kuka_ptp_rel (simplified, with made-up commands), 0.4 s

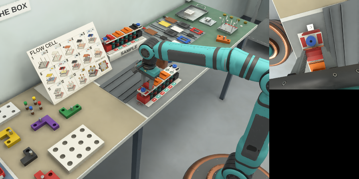R joints -25 -2 106 0 76 98, 575 244 101, 0 0 -100, 96 29 0, 39. Camera -273 859 1030, 62 -40 -68, -51 -86 3

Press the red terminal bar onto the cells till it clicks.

PTP_REL {A1 -0.05, A2 0.12, A3 0.72, A4 0.00, A5 -0.83, A6 0.05}
GRIP(29.0)
